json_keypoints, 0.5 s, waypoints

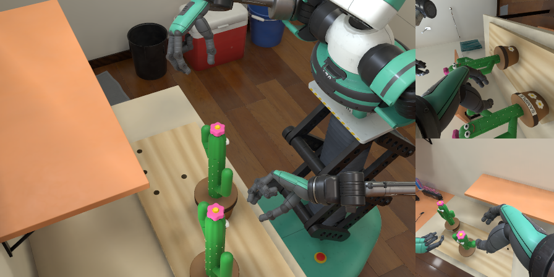R 529 17 472, -6 50 -87, 100 6 -3, 47, tips 15 16 124, 23 78 125, 6 78 125, -10 40 66, -21 39 60. L 493 268 218, 83 -5 -55, 8 100 2, 38, tips 15 -20 125, 24 -73 125, 6 -73 125, -10 -40 66, -21 -39 59. Base. Camera 883 805 1152, -30 -61 -73, -90 43 0
{"right": {"points": [536.0, -42.5, 575.3, 495.8, 15.1, 472.5, 562.7, 19.4, 470.5], "thumb": [15.1, 15.6, 124.2], "index": [23.4, 77.6, 125.0], "middle": [6.2, 77.7, 124.7], "ring": [-9.8, 40.3, 65.8], "little": [-21.0, 38.8, 60.1]}, "left": {"points": [392.5, 274.0, 284.1, 494.8, 296.3, 218.7, 490.4, 238.8, 217.7], "thumb": [14.7, -20.1, 124.6], "index": [23.6, -72.8, 125.3], "middle": [5.8, -73.0, 125.4], "ring": [-9.8, -39.8, 66.1], "little": [-21.0, -39.2, 59.3]}, "base": [0.0, 0.0, 0.000]}

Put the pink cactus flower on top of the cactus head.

{"done": true}
